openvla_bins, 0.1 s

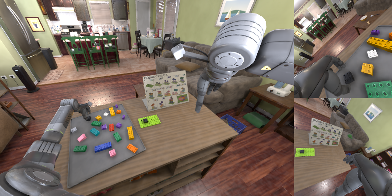R 188 3 393, 0 81 59, 43 -53 73, 96, tips 15 -12 123, 21 106 124, 4 106 125, -13 107 122, -28 104 102. L -462 134 850, 0 80 59, 20 58 -79, 54, tips 15 -12 124, 24 -81 126, 7 -81 125, -10 -40 66, -21 -39 59. Base. Camera 661, 0 -81 -59

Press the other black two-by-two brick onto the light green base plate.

128 128 128 128 128 128 255 128 128 128 128 128 128 128 128 128 128 128 128 128 128 128 128 131 129 127 129 129 140 128 127 128 128 129 128 128 129 128 128 128 128 128 128 128 128 128 128
